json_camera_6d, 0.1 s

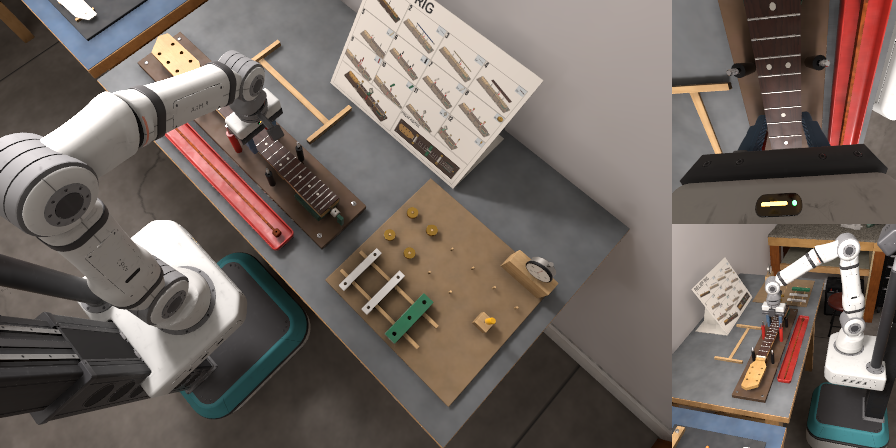R -167 -193 931, 1 30 95, -72 67 -20, 50. Camera 891, -2 -31 -95
{"arm": {"position": [-0.167, -0.193, 0.931], "rotation": [0.696, 0.681, -0.226, -0.718, 0.665, -0.205], "gripper": 0.050}}

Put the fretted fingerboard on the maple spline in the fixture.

{"arm": {"position": [-0.167, -0.193, 0.931], "rotation": [0.696, 0.683, -0.222, -0.718, 0.665, -0.205], "gripper": 0.060}}
